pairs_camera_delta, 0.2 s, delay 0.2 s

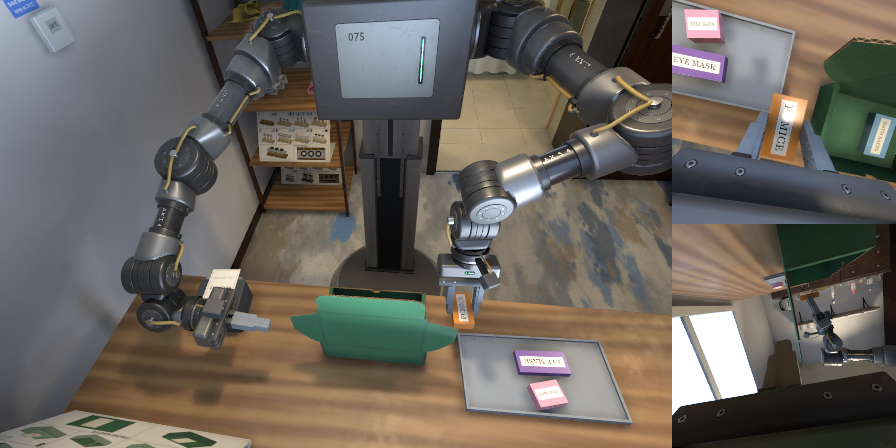R -143 200 718, 99 15 -4, 14 -72 68, 0. L 264 175 757, 6 88 47, -99 -1 15, 40. Base. Camera 817, -10 -69 -72

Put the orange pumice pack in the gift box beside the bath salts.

R: position x=+0 y=+0 z=+0 grip=+1 | L: position x=-100 y=-2 z=+26 rotation rx=+0.2 ry=+1.1 rz=+1.1 grip=-2
